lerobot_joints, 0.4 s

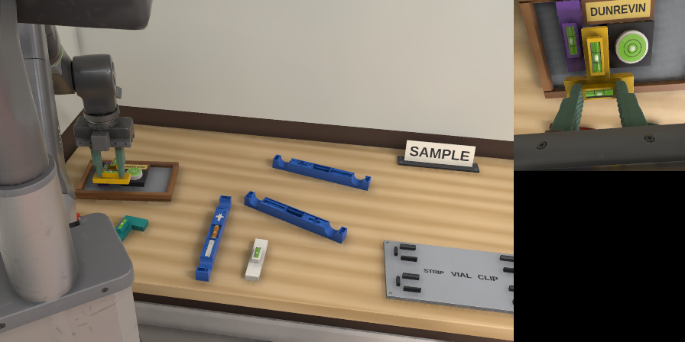R joints 17 35 93 0 52 11, 481 -200 63, 0 0 -100, -49 -87 0, 35. Torso joints 388. Camera -533 10 760, 71 -40 -57, -48 -88 2
{"j1.pos": 17.5, "j2.pos": 35.2, "j3.pos": 92.6, "j4.pos": 0.2, "j5.pos": 52.0, "j6.pos": 11.5, "grip.pos": 32, "t1.pos": 387.6}

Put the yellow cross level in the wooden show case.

{"j1.pos": 17.4, "j2.pos": 37.1, "j3.pos": 93.5, "j4.pos": 0.2, "j5.pos": 49.3, "j6.pos": 11.5, "grip.pos": 24, "t1.pos": 387.5}
